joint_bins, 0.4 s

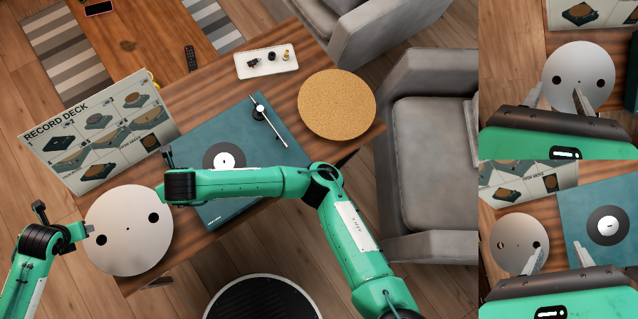R joints 63 10 -65 95 -132 99 63, 605 55 239, 30 10 -95, 15 -99 -5, 62. L joints 52 60 -55 105 69 -86 -146, 594 363 198, 19 -6 -98, -8 -100 4, 62. Torso joints 713. Base. Camera 320 -15 1247, 27 -12 -96, -39 -92 0

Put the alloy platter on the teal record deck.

117 97 116 71 133 120 131 144 120 117 118 99 126 125 123 144 128 128 128 128
